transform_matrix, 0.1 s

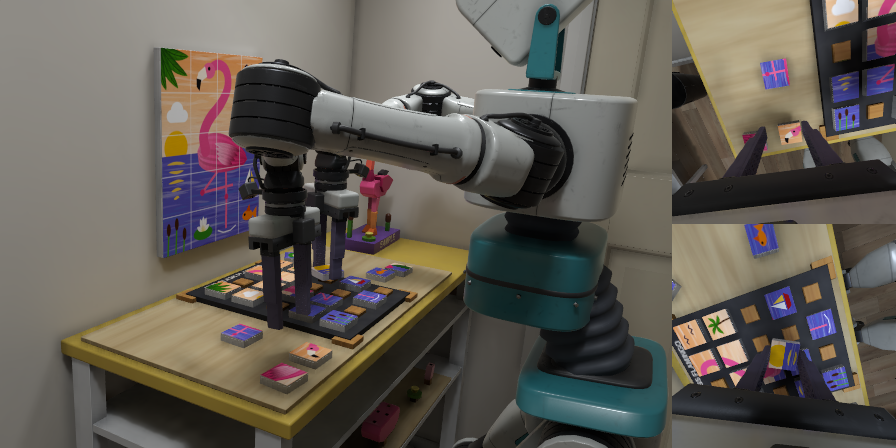R 441 -23 80, -1 -1 -100, -89 46 0, 48. L 377 221 82, -9 0 -100, -7 -100 1, 64. Base. Camera -92 993 455, 44 -86 -24, -88 -47 6
right matrix: -0.459 -0.889 -0.010 0.441 -0.889 0.459 -0.008 -0.023 0.011 0.005 -1.000 0.080; gripper: 0.048
left matrix: 0.993 -0.073 -0.091 0.377 -0.073 -0.997 0.001 0.221 -0.091 0.005 -0.996 0.082; gripper: 0.064
base: 0.000 0.000 0.000

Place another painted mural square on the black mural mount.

right matrix: -0.322 -0.947 -0.006 0.456 -0.947 0.322 0.003 0.012 -0.001 0.006 -1.000 0.078; gripper: 0.046
left matrix: 0.991 -0.078 -0.110 0.363 -0.078 -0.997 0.009 0.247 -0.110 -0.001 -0.994 0.079
